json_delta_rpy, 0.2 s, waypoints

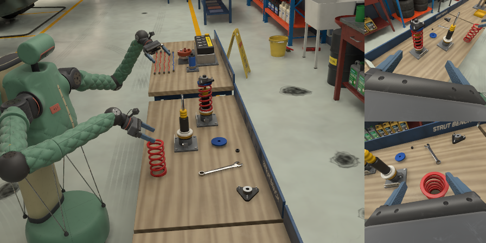R 754 -156 947, 77 29 -57, 36 -93 0, 99. L 586 526 1112, 74 -45 -50, -59 -79 -17, 110. Base. Camera 1388 -1641 1825, -27 85 -45, 96 27 -7

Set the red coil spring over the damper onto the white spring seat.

{"right": {"position": {"x": -1.4, "y": -20.5, "z": -6.2}, "rotation": {"roll": -0.1, "pitch": 0.2, "yaw": -1.4}}, "left": {"position": {"x": -0.1, "y": -0.1, "z": -0.8}, "rotation": {"roll": 0.0, "pitch": 0.1, "yaw": 0.0}}}
